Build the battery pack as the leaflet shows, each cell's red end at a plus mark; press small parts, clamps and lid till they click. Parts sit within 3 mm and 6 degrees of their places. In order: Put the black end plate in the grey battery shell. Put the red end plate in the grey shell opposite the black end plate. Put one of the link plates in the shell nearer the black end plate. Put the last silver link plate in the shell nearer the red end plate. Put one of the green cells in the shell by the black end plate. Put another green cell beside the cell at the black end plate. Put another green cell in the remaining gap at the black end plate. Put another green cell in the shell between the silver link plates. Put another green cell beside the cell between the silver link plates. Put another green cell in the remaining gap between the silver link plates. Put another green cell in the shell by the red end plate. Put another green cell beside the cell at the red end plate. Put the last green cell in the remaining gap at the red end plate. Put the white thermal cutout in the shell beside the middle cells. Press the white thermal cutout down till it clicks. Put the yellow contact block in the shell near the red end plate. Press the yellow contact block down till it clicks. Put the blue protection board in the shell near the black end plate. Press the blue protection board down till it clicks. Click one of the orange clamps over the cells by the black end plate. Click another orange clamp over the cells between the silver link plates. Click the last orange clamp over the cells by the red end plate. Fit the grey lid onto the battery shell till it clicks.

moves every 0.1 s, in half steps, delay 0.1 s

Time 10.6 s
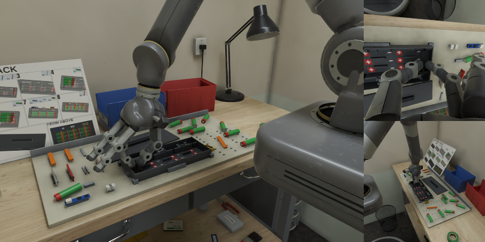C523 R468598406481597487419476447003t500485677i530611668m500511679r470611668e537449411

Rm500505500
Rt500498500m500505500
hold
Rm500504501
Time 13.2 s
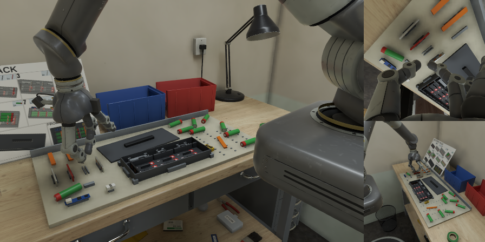C523 R432591403503600508534491594014t500480676i530624657m500518678r470619662e499462361

R456528499495590503500r500505496
R460528498495578503500r500505496
R472518498497554504500r500503497
R486510500499532504500
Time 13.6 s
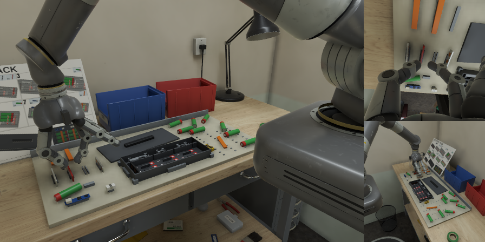C523 R423596403505600502580494559014t500480676i530624657m500518678r470623658e491473358

R496504499500514502500
hold
hold
hold
R502506502
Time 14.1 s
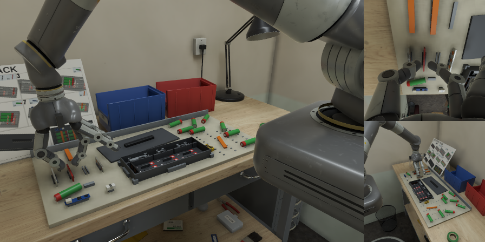C523 R423597403505600502584495554014t500480676i530624657m500518678r470624657e490474358

R504512503502498500500
R504516503
R502518500
R502516500
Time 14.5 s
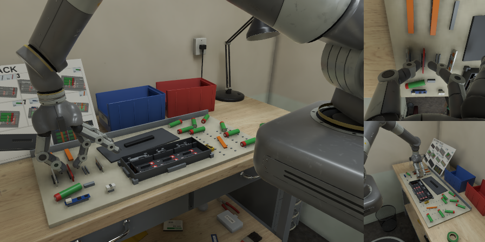C523 R423600403505600503583495555014t500480676i530624657m500518678r470624657e490475358

R502510500
R502504500
hold
Rt500504500m500495500
Rt500505500m500494500
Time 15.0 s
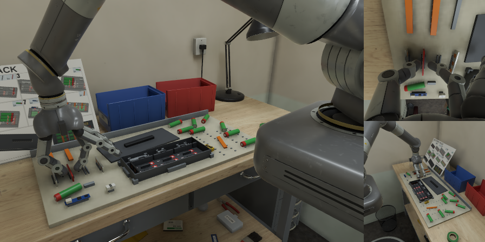C523 R423602403505600503583495555014t500480676i530624657m500518678r470624657e489476358

hold
Rt500505500m500494500
Rt500505500m500494500
hold
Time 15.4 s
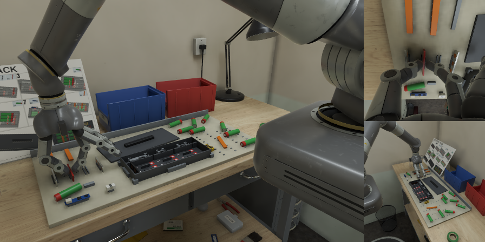C523 R423602403505600503583495555002t500486676i530624657m500511679r470624657e489476358

Rt500501499m500497498
Rt500503498i500495505m500492496r500495505
Ri500493506r500493506
R500496500t500505498i500493506m500492497r500493506
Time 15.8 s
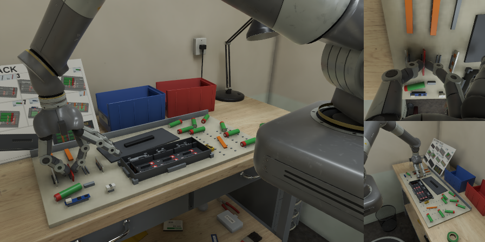C523 R423602403505600503583495555000t500486676i530623659m500510678r470623659e489476358

R500490500i500492506r500492506
R500484500i500492506r500492506
R504480503i500492506r500492506
R515468506i500493505r500493505
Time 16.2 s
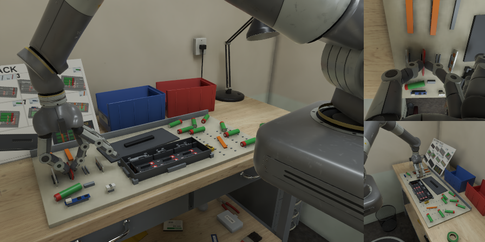C523 R423599403504600503583495555000t500486676i530613666m500509678r470613666e490474358

R529458510
R554456518502500500500i500498501r500498501
R577462526502500498500
R589476530502500498500i500499500r500499500
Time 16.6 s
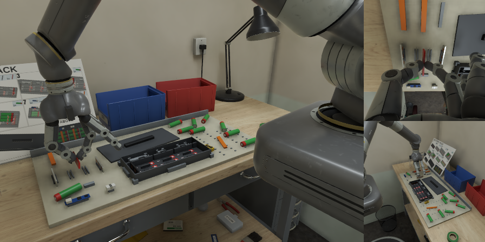C523 R432591406504600504583494555000t500486676i530608670m500509678r470607670e498463358

R592490532502502498500i500498501r500498501
R594498532503500496500i500497502r500497502
R594498534503500496500i500496502r500496502
R594498534
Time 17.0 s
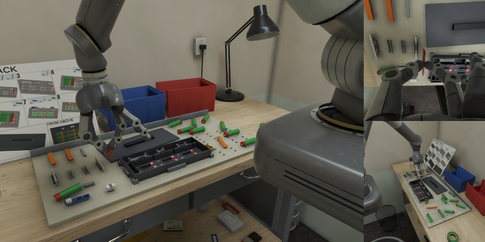C523 R453589413505600506583493555000t500486676i530605671m500509678r470605671e506453360

R594500534503500496500
R594500532505500497500
R593500530
R594500532502500498500
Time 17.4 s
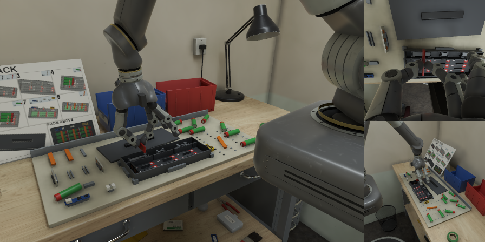C523 R474588421506600508583491554000t500486676i530602672m500509678r470602673e514446364

R594502534503500496500
R594508534503502496500
R592514532502502498500
R590520532504500499500
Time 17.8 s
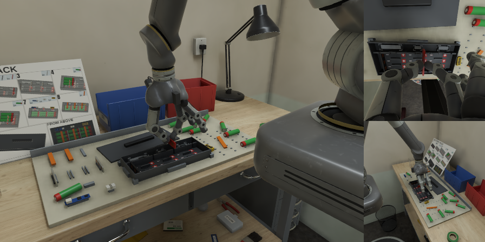C523 R492589427507599509584489554000t500486676i530602672m500509678r470602673e519443368

R585520529
R561516521502500498500
R538510514
R517504507
